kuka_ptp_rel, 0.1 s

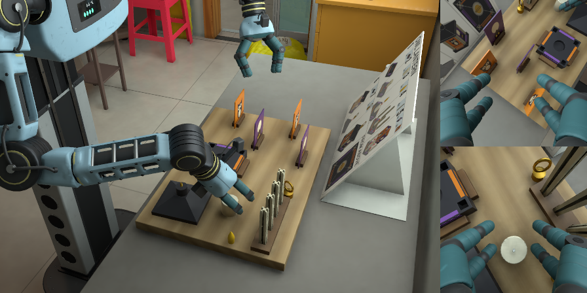R joints 10 26 -23 100 -136 73 -126, 475 -128 68, 25 43 -87, 87 -50 0, 49, tips 19 -33 131, 19 33 131, -19 32 131, -19 -32 131. L joints 8 59 -17 126 -112 72 -106, 430 202 198, 29 -41 -86, -82 -57 0, 60, tips 19 38 131, 19 -38 131, -19 -38 131, -19 38 131. Torso joints 758. Base. Camera 736 -826 798, -30 72 -62, 93 36 -3

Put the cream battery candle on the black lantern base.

R: GRIP(49.3)
R: SET_middle({middle_x 0.0, middle_y -5.2, middle_z 0.0})
R: SET_ring({ring_x 0.0, ring_y 5.1, ring_z 0.0})
L: GRIP(60.5)
